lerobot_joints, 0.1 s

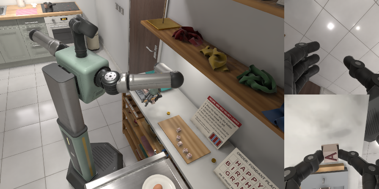R joints 105 54 -119 115 -72 4 -8, 447 -283 108, -6 2 -100, -92 39 6, 18, tips 0 -20 144, 23 78 145, 0 15 145, -23 84 142. L joints 47 98 -89 84 -50 9 0, 251 699 -5, -1 0 -100, -19 98 0, 40, tips 0 29 145, 23 -28 147, 0 -28 147, -23 -28 147. Torso joints 803. Base. Camera -474 -857 1104, 60 45 -66, 64 -76 6
{"right_j1.pos": 104.7, "right_j2.pos": 53.6, "right_j3.pos": -119.1, "right_j4.pos": 115.1, "right_j5.pos": -71.5, "right_j6.pos": 4.2, "right_j7.pos": -7.9, "right_grip.pos": 14, "right_thumb_x.pos": 0.0, "right_thumb_y.pos": -20.0, "right_thumb_z.pos": 143.9, "right_index_x.pos": 23.0, "right_index_y.pos": 78.5, "right_index_z.pos": 144.5, "right_middle_x.pos": 0.0, "right_middle_y.pos": 15.3, "right_middle_z.pos": 145.4, "right_ring_x.pos": -23.0, "right_ring_y.pos": 83.9, "right_ring_z.pos": 142.3, "left_j1.pos": 47.0, "left_j2.pos": 98.4, "left_j3.pos": -88.6, "left_j4.pos": 83.8, "left_j5.pos": -49.6, "left_j6.pos": 9.5, "left_j7.pos": 0.0, "left_grip.pos": 32, "left_thumb_x.pos": 0.0, "left_thumb_y.pos": 29.5, "left_thumb_z.pos": 144.8, "left_index_x.pos": 23.0, "left_index_y.pos": -28.1, "left_index_z.pos": 146.6, "left_middle_x.pos": 0.0, "left_middle_y.pos": -28.1, "left_middle_z.pos": 146.6, "left_ring_x.pos": -23.0, "left_ring_y.pos": -28.1, "left_ring_z.pos": 146.6, "t1.pos": 802.6, "forward.pos": 0.0, "left.pos": 0.0, "turn_left.pos": 0.0}

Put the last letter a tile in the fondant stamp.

{"right_j1.pos": 102.6, "right_j2.pos": 45.1, "right_j3.pos": -116.5, "right_j4.pos": 111.9, "right_j5.pos": -70.7, "right_j6.pos": 5.3, "right_j7.pos": -2.3, "right_grip.pos": 2, "right_thumb_x.pos": 0.0, "right_thumb_y.pos": 0.5, "right_thumb_z.pos": 135.4, "right_index_x.pos": 23.0, "right_index_y.pos": 78.5, "right_index_z.pos": 144.5, "right_middle_x.pos": 0.0, "right_middle_y.pos": -13.8, "right_middle_z.pos": 130.3, "right_ring_x.pos": -23.0, "right_ring_y.pos": 80.6, "right_ring_z.pos": 144.4, "left_j1.pos": 46.9, "left_j2.pos": 98.4, "left_j3.pos": -88.7, "left_j4.pos": 83.8, "left_j5.pos": -49.6, "left_j6.pos": 9.5, "left_j7.pos": 0.0, "left_grip.pos": 32, "left_thumb_x.pos": 0.0, "left_thumb_y.pos": 29.3, "left_thumb_z.pos": 145.3, "left_index_x.pos": 23.0, "left_index_y.pos": -27.4, "left_index_z.pos": 147.0, "left_middle_x.pos": 0.0, "left_middle_y.pos": -27.4, "left_middle_z.pos": 147.0, "left_ring_x.pos": -23.0, "left_ring_y.pos": -27.4, "left_ring_z.pos": 147.0, "t1.pos": 802.2, "forward.pos": 0.0, "left.pos": 0.0, "turn_left.pos": 0.0}
